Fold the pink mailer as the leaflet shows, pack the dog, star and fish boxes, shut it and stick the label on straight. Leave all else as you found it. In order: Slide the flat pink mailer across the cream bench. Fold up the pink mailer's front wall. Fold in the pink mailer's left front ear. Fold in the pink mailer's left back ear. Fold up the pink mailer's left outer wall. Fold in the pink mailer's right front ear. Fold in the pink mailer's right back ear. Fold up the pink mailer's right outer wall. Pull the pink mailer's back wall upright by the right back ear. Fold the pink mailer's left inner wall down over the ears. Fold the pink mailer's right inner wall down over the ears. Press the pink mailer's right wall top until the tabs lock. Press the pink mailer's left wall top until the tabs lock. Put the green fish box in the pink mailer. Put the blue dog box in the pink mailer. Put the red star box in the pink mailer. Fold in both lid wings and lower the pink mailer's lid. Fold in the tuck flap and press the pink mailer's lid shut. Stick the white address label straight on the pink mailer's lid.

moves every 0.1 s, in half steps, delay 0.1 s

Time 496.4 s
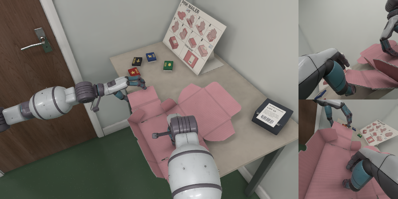C547 R513710389500600500499500600039t521528653i530588654m506588654e518659250 L472693444568570522433571479072t522489653i530397655m506397655e306691407

L538426435498526500500
L542442424498526500500t500498500
L543456416498524500500t500498500
L544474414
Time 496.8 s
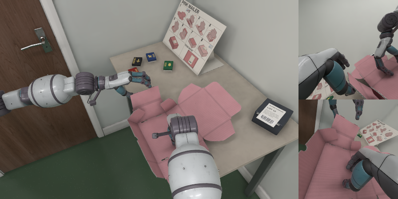C547 R513710389500600500499500600040t521528653i530588654m506588654e518659250 L479678429570570510430571491071t521488653i530397655m506397655e309677419

L542488414500506500500
L540504420
Rt503498502 L535512431
L523514458498500500500t502499500
